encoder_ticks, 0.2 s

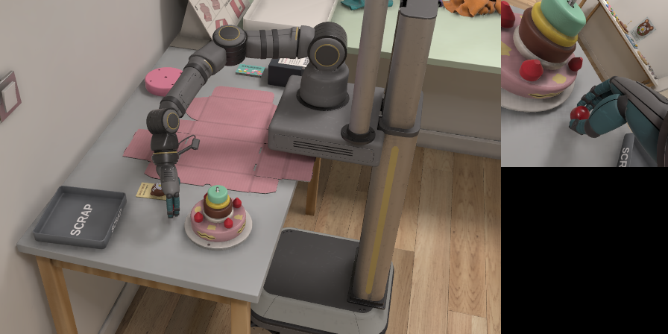R joints -8 88 76 74 -59 46 -43, 346 458 40, 0 0 -100, -36 93 0, 20, tips 13 23 104, 18 55 105, 4 56 105. Torso joints 576. Base. Camera -126 1564 1120, 19 -76 -62, -97 -25 1
1958,3052,2907,2886,1378,2576,1557,20,13,23,104,18,55,105,4,56,105,576,0,0,2048

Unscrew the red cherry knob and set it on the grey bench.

1957,3050,2909,2889,1368,2577,1567,5,14,35,101,17,49,103,4,51,103,575,0,0,2048
